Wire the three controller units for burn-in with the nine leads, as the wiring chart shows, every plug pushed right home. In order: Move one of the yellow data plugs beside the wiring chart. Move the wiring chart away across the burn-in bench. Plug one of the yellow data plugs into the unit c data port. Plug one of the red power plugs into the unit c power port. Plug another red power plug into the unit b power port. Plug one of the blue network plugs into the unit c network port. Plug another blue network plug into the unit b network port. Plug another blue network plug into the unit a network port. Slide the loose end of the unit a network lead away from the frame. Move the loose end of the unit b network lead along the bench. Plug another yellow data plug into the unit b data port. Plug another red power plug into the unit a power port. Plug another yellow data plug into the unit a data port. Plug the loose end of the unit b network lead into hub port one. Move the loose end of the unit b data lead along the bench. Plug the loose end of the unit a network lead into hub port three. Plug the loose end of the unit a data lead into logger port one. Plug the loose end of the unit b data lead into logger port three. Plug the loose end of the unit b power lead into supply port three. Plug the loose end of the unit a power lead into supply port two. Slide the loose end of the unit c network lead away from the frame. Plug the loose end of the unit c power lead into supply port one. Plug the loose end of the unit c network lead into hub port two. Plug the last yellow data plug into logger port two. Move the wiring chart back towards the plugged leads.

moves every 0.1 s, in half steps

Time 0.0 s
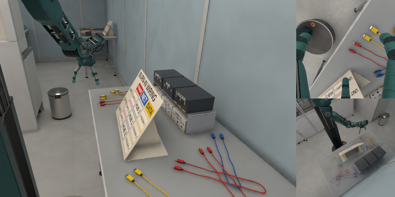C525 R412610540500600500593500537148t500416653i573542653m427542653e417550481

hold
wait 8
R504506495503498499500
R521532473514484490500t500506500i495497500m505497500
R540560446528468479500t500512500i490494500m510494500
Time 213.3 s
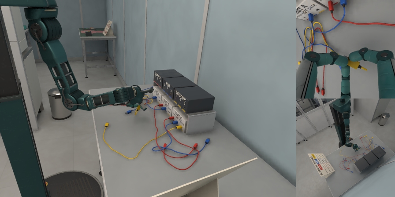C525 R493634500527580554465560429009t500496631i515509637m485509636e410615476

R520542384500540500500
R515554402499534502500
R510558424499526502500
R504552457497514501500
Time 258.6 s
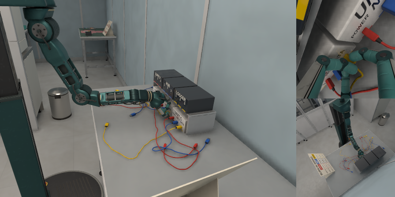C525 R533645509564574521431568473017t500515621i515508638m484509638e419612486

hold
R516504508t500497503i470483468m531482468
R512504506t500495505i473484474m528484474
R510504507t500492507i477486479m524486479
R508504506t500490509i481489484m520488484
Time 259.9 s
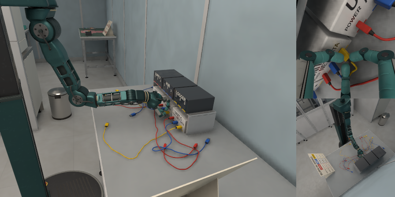C525 R529645508564574521431567473019t500484637i516509637m484509636e414614486

R483490493t500486501
R485490494t500494499m498501500
R490492497t500500499
hold
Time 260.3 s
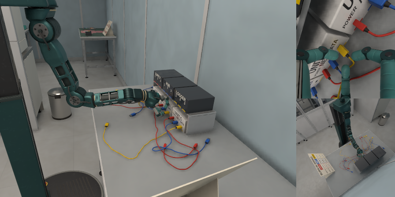C525 R526643507564574521431567473029t500476637i519511636m481511637e411615485

R498500499
Rt500501500
R500502500
R506508501503504499500
R512516502504506500500
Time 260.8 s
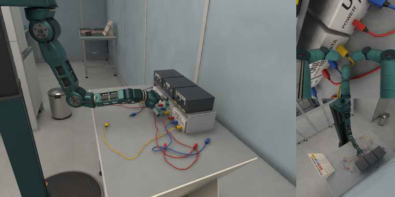C525 R526644507564574521431567474028t500477637i519511636m481511636e411615485

R514518503504504502500
R513512505
R510504503
hold
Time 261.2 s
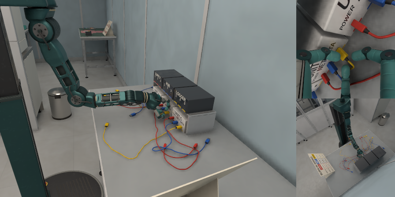C525 R528646508564574521430568476026t500480635i519511636m481511636e413614486

hold
Rt500501501i498499500m502499500
Rt500503501i496498500m504498500
Rt500503501
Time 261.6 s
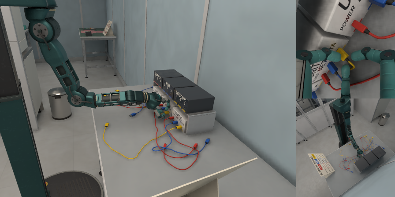C525 R528646508564574521430568476023t500482635i518510636m482510636e413614486

Rt500503501i496498500m504498500
Rt500503501i496498500m504497500
Rt500503501i496498500m504498500
Rt500503500i496498500m504497500
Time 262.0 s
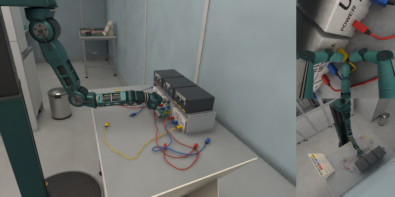C525 R529646508564574521430567476013t500486636i513508636m487508637e414614486

Rt500504500i496498500m504497500
R500500500t500504500i499500500m499500500
Rt500504500m500500499
Rt500504500i500500499
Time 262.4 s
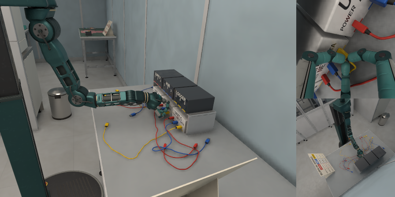C525 R529646508564574521430567476009t500491636i512507637m488507637e414614486

Rt500500501i499499499m501499499
Rt500502498i494497496m506497497
hold
Rt500502498
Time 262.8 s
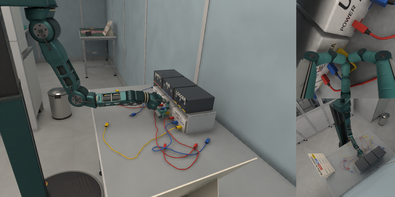C525 R529646508564574521430567476007t500492635i512507637m488507636e414614486

Rt500502499
Ri494497497m505497497
hold
Ri495497497
hold
R507498504
